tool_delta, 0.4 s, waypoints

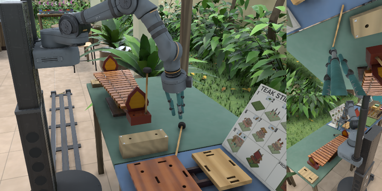R 154 495 1012, 18 96 21, -73 28 -63, 30. Base. Camera 614, 0 38 93, 100 0 0

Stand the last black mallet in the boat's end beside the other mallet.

R497479568468504489500 B500500500
